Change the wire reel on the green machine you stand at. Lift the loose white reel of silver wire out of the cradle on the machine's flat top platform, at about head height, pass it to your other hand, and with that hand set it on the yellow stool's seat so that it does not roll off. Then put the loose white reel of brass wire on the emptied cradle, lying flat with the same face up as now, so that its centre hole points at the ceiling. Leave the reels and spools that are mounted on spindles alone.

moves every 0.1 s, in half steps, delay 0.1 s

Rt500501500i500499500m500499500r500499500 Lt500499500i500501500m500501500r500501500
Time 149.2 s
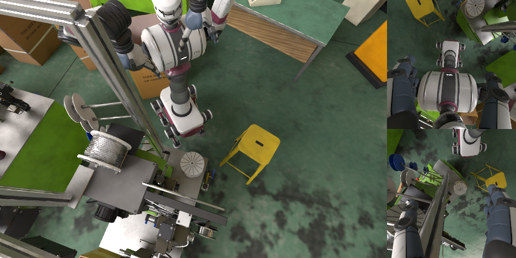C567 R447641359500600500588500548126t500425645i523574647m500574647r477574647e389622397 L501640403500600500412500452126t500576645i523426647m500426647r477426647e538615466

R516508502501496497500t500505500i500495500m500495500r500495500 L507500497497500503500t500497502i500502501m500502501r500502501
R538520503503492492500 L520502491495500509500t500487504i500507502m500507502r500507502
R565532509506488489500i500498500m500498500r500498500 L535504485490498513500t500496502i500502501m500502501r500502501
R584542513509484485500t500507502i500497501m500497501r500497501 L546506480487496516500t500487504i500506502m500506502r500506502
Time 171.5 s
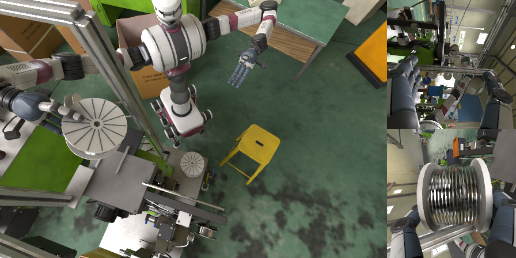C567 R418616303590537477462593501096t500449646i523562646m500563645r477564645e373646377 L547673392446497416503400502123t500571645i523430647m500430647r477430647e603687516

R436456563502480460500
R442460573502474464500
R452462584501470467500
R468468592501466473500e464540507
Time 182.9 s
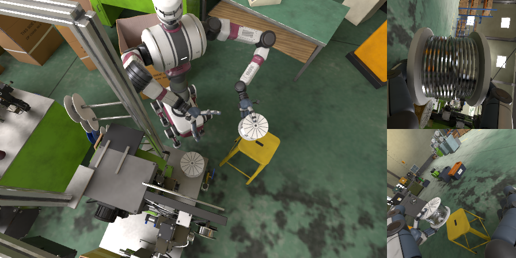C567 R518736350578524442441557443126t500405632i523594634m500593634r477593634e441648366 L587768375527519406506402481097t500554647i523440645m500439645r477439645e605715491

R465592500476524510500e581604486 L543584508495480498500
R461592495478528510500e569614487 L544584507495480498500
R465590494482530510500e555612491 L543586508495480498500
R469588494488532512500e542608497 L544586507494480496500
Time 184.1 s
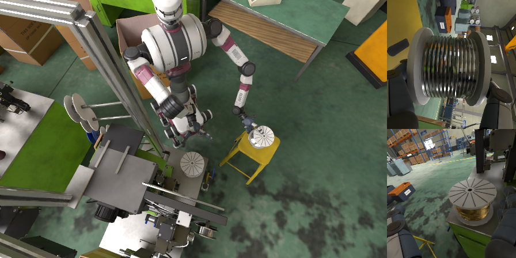C567 R502790344519521404403518484126t500405632i523594634m500593634r477593634e469706366 L617829379564517425511401487097t500553647i523440645m500439645r477439645e584751468

R483562505501530517500 L520538502503492501500
R483558512501528517500 L514528498504496505500
R485548515500524515500 L515522494506498504500
R487536516499520513500 L512520493506498504500
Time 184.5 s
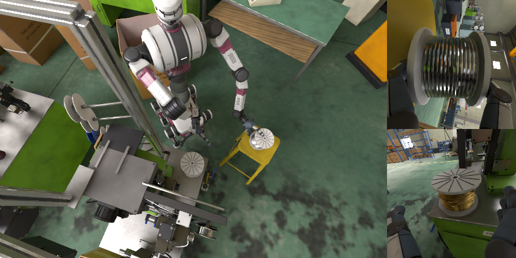C567 R499803345496522402400505505126t500405632i523594634m500593634r477593634e471721372 L621840379566524429517403483097t500553647i523440645m500439645r477439645e574758462

R491518510 L505508496
R495506504501504502500 L500496500499500498500
hold
hold
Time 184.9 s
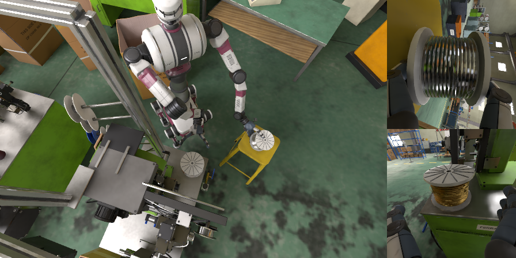C567 R497807347488521403401500513126t500405632i523594634m500593634r477593634e472727376 L623843378566528430519404480097t500553647i523440645m500439645r477439645e570759459

hold
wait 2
R496498500
R495498498
R495500498
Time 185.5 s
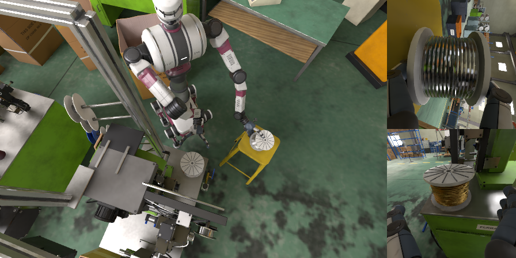C567 R497807347488521403401500512126t500405632i523594634m500593634r477593634e472727376 L623843378566528430519404479097t500553647i523440645m500439645r477439645e570759459

hold
hold
hold
R498498496 L498490501t500488501i500513502m500513502r500513502
R500498491500502500500 L496492502t500501500i500500501m500500501r500500501
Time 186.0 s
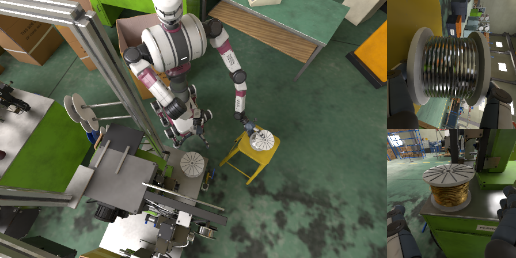C567 R497807346488522403401500512126t500405632i523594634m500593634r477593634e472727375 L623843378566528430519404479097t500553647i523440645m500439645r477439645e570759459

R501500487 L494496502t500502500i500499500m500499500r500499500
R502502484502502499500 L495500504t500504500i500499500m500499500r500499500
R503502481502502499500 L496504506t500505500i500499500m500499500r500499500
R503502477502504499500 L494504507t500510500i500497502m500496501r500495501
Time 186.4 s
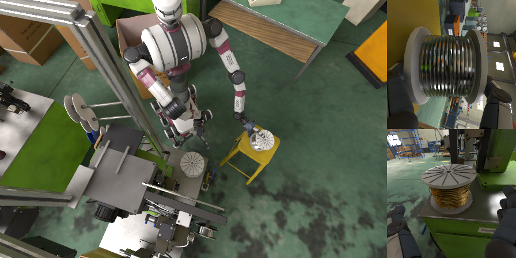C567 R498807343487522403401500514126t500405632i523594634m500593634r477593634e471727375 L622843378566525429517403482104t500555647i523433644m500434644r477435645e568760458

R500504476 L491502508t500514499i500497503m500495502r500494502
R500504474 L488500512t500514499m500497503
R497506473 L485500515t500511498i500500503m500497502r500495501
R497508473 L484498518i500503503m500500502
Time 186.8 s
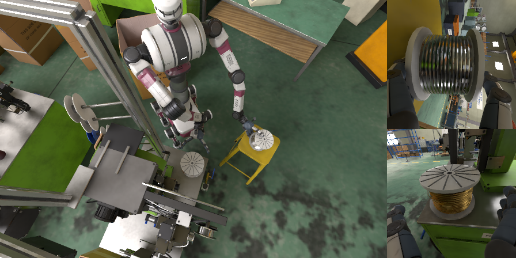C567 R498808338485523404401500515126t500405632i523594634m500593634r477593634e470727374 L620844380566525429517403482126t500569646i523424645m500425645r477427646e568761460

R495508474 L482498519m500503503
R495506474 L480498520i500506503m500505503r500501501e523494527
R494506476 L480498520i500508503m500506502r500502501e518496527
R495506478 L481498521i500508504r500503501
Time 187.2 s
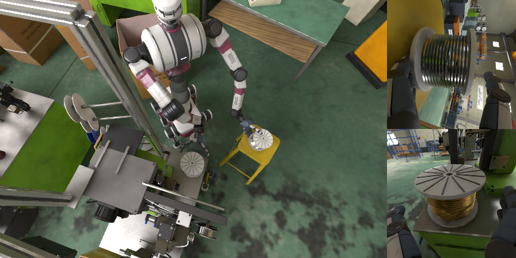C567 R497809333485523404401500515126t500405632i523594634m500593634r477593634e469728373 L617844384566525430517403482126t500573645i523423645m500423646r477424646e572760464

R496506480 L479498522i500509503m500506502r500504500
R496504482 L476496526i500510503m500508502r500504500
R498504486 L472492530i500510503m500509503r500504500
R498504486 L468494536i500502500m500503500r500501500
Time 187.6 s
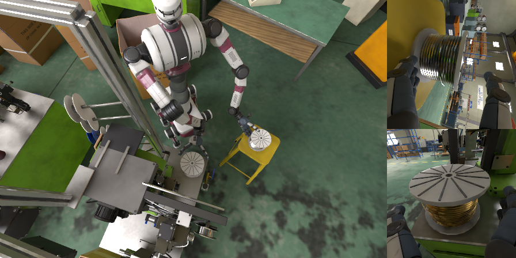C567 R496811328485523404401500515126t500405632i523594634m500593634r477593634e468728373 L612843389566525430517403481126t500574645i523431648m500429647r477428647e575759469

R498504486 L468486536i500497498m500498499r500499500
R499504487 L469476533501500502500i500496498r500499500
R499502487 L468464536
R497502488 L467458539
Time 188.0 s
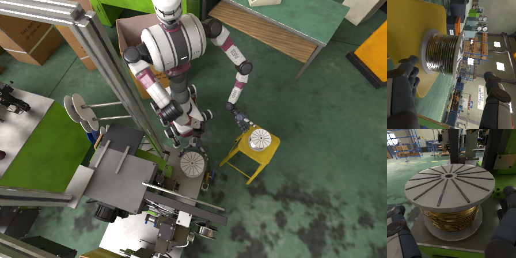C567 R496812325485523404401500515126t500405632i523594634m500593634r477593634e467729372 L605839397566527430518404481126t500573645i523430647m500429647r477428647e581756475

R497504488 L468460536500500500500i500499500
R498504490 L473468529503502501500
R499502492 L486482517
L496494506
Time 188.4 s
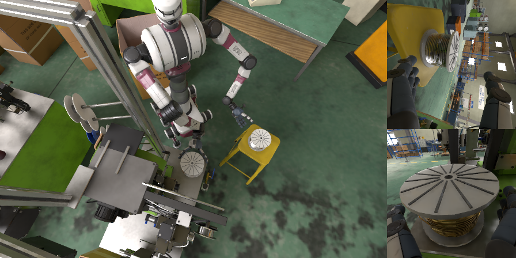C567 R496812323485523404401500515126t500405632i523594634m500593634r477593634e466730372 L599832403566528430519404479126t500573645i523428647m500428647r477428647e587751482

hold
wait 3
R502500499 L501502497
L500504496
R503502501 L501502497
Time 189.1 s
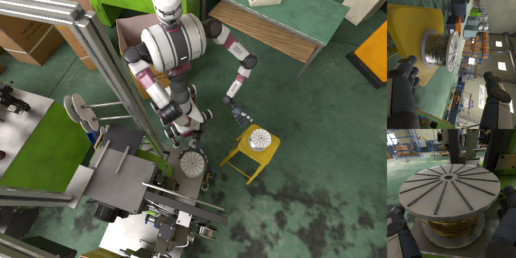C567 R496812322485523404401500515126t500405632i523594634m500593634r477593634e466730372 L599831404565528430519404479126t500573645i523428647m500428647r477428647e587750483

hold
hold
hold
Rt500507505i500496502m500495503r500495503
hold
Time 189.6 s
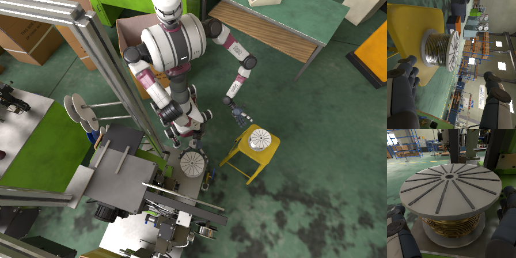C567 R496813323485523404401500515126t500405632i523594634m500593634r477593634e466730372 L599831403565528430519404479126t500573645i523428647m500428647r477428647e587750482

Ri500496503
Rt500506504i500495504m500495504r500495504
Rt500505503
Rt500505503i500494504m500496503r500496503
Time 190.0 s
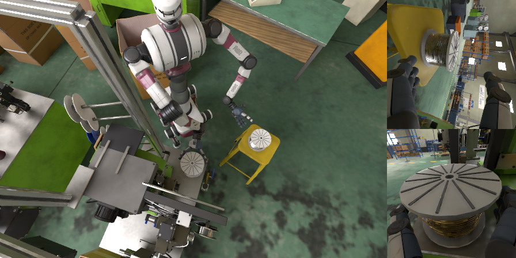C567 R496813323485523404401500515126t500412637i523588638m500587638r477588638e466730372 L599831403565528430519404479126t500573645i523428647m500428647r477428647e587750482

Rt500504503i500494504m500495504r500495504
Ri500494503m500495503r500494503
Rt500503502i500495503m500494503r500494503
Rt500505503i500495503m500494504r500494504
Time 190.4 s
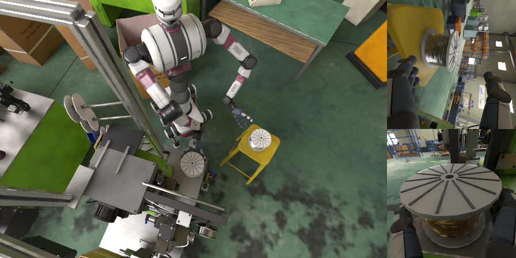C567 R496813323485523404401500515126t500416640i523582642m500582642r477582642e466730372 L599831403565528430519404479126t500573645i523428647m500428647r477428647e587750482

Rt500505503i500501500r500497503
Rt500501500m500501499r500496502
Rt500506503i500496502m500495502
Rt500517506i500489504m500489504r500490503
Rt500529509i500483506m500482506r500485505
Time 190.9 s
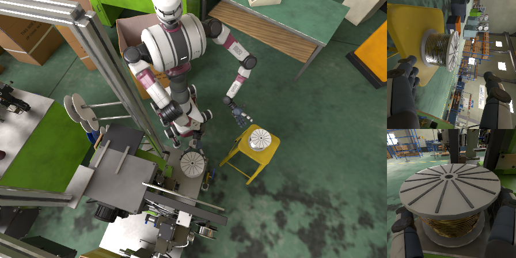C567 R496813323485523404401500515126t500419641i523582642m500580643r477579644e466730372 L599831403565528430519404479126t500573645i523428647m500428647r477428647e587750482

Rt500531509m500482506r500484506
Rr500484506
hold
Rr500484505
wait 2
R498500501500502500500
R499500503
R501500506
